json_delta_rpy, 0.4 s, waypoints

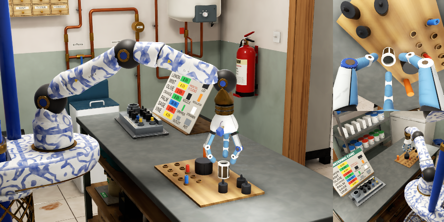R 530 -391 76, 1 1 -100, -37 93 0, 54, tips 0 -35 146, 30 18 146, -31 18 147. Base. Camera -233 -1672 620, 39 89 -25, 91 -41 -2

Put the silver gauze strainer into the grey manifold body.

{"arm": {"position": {"x": 0.8, "y": -0.7, "z": -11.4}, "rotation": {"roll": -0.1, "pitch": 0.0, "yaw": 0.0}, "grip": 0.32, "thumb": {"thumb_x": 0.0, "thumb_y": 4.0, "thumb_z": 0.0}, "index": {"index_x": -3.0, "index_y": -2.0, "index_z": 0.0}, "middle": {"middle_x": 4.0, "middle_y": -3.0, "middle_z": 0.0}}, "base": {"forward": 0.1, "left": 0.0, "turn_left": 0.0}}
